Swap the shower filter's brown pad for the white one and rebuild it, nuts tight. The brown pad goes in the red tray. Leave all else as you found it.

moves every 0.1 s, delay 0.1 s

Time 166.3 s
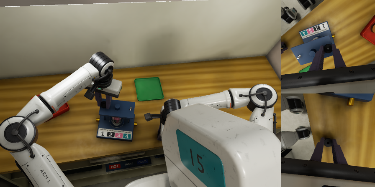C558 R548742345500600500507500600025e619650346 L483703360500600500411500545025e436641302

L500501500500556500500
L500501500500556500500
L499501500500556500500e499504501
L499501500500555500500
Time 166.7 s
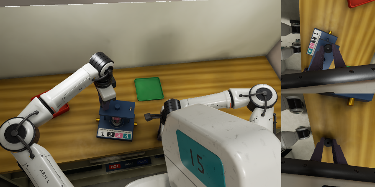C558 R548742345500600500507500600025e619650346 L483703360500600500474500597025e435644303

L499501500500555500500
L499501500500556500500
L500501500500556500500
L500501500500555500500e500503501
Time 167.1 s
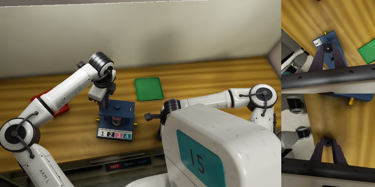C558 R548742345500600500507500600025e619650346 L483703360500600500555500584025e435647303

L500501500500555500500
L500501500500556500500
L500501500500556500500
L500501500500556500500
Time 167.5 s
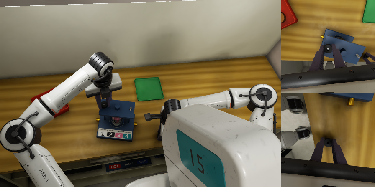C558 R548742345500600500507500600025e619650346 L483703360500600500599500516025e435649304

L500501500500552500510
L500501500500532500500
L500501500500512500500
hold
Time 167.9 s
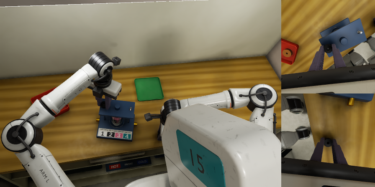C558 R548742345500600500507500600025e619650346 L483703360500600500590500457026e435650304

hold
hold
hold
hold
L500499500500476500500e501493499
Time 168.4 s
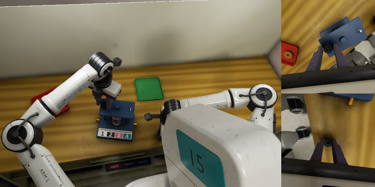C558 R548742345500600500507500600025e619650346 L483703360500600500590500456035e435651304

L500499500500453500500
L500500500500445500500
L500500500500445500500
L500500500500444500500
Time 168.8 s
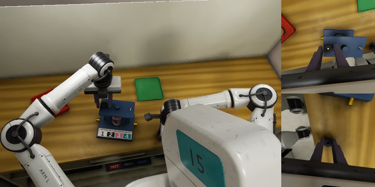C558 R548742345500600500507500600025e619650346 L483703360500600500595500530035e435648304

L500500500500444500500
L500500500500445500500e501492498
L500500500500445500500
L500500500500444500500
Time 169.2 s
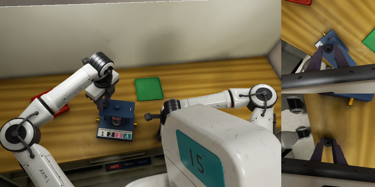C558 R548742345500600500507500600025e619650346 L483703360500600500541500591035e435645303

L500500500500444500500
L500500500500444500500
L500499500500445500500e501492498
L500499500500445500500
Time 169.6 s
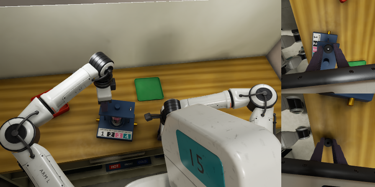C558 R548742345500600500507500600025e619650346 L483703360500600500460500592035e435643302

L500500500501444500500
L500501500501444500500
L500499500500444500500e502492498
L500500500500445500500
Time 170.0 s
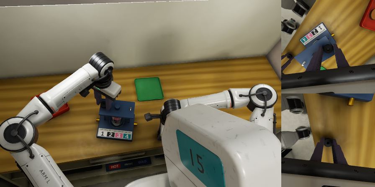C558 R548742345500600500507500600025e619650346 L483703360500600500405500531035e436640301

L501500501500445500500
L500500500500444500500
L500500500500444500500e502490497
L500499500500445500500
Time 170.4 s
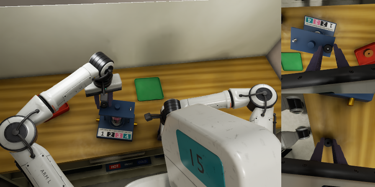C558 R548742345500600500507500600025e619650346 L483703360500600500413500450035e437637301

L500499500500445500500
L500500500500444500500
L500500500500444500500
L500500500500444500500e505489497
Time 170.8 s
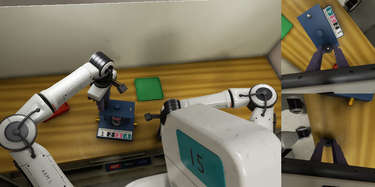C558 R548742345500600500507500600025e619650346 L483703360500600500479500402035e438634300

L500500500500445500500
L500500500500445500500
L500500500500448500500
L500500500500467500500
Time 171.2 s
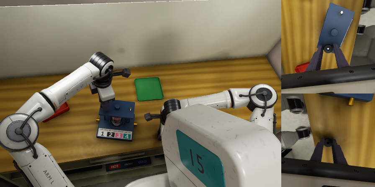C558 R548742345500600500507500600025e619650346 L483703360500600500557500418035e440629299

hold
hold
L500500500500500500465
hold
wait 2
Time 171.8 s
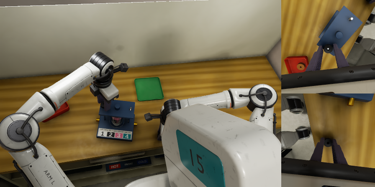C558 R548742345500600500507500600025e619650346 L483703360500600500565500424035e440629299

hold
hold
L500500500500504500500
L500500500500523500500
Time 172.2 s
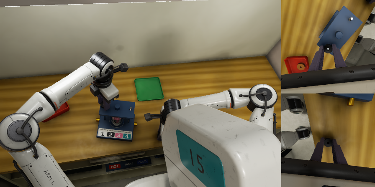C558 R548742345500600500507500600025e619650346 L483703360500600500563500422027e440629299

L500500500500544500500
L500500500500554500500
L500500500500556500500e497507502
L500500500500556500500
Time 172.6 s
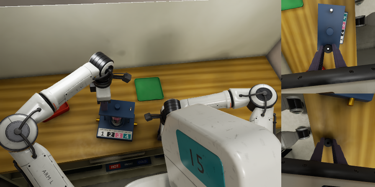C558 R548742345500600500507500600025e619650346 L483703360500600500494500400027e438633300

L500500500500555500500
L500500500500555500500
L500500500500556500500
L500500500500556500500
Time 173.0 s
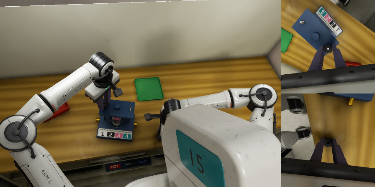C558 R548742345500600500507500600025e619650346 L483703360500600500422500437027e437637301

L500500500500556500500e498505501
L500500500500556500500
L500500500500555500500
L500500500500555500500
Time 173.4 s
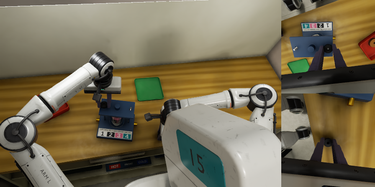C558 R548742345500600500507500600025e619650346 L483703360500600500401500516027e436640302

L500500500500556500500
L500500500500556500500
L500500500500556500500e499504500
L500500500500556500500
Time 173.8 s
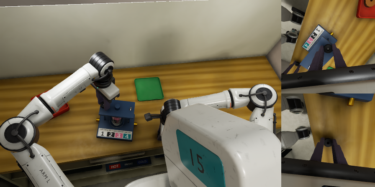C558 R548742345500600500507500600025e619650346 L483703360500600500446500584027e435643302

L500500500500555500500
L500500500500555500500
L500500500500556500500
L500500500500556500500e499502500
